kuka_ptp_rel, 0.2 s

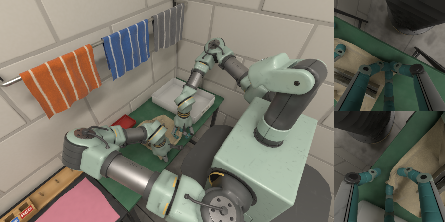R joints 102 31 -126 128 -120 68 -112, 368 -130 840, 0 5 -100, 98 18 1, 40, tips 0 -29 147, 24 14 147, -24 14 147. L joints 101 18 -124 124 -119 56 -121, 363 21 841, 0 -20 -98, -82 56 -12, 0, tips 0 9 143, 4 -2 141, -6 -5 143. Torso joints 347. Base. Camera 49 362 1625, 45 -53 -72, -78 -62 -3

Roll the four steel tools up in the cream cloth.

R: GRIP(43.2)
L: GRIP(28.6)
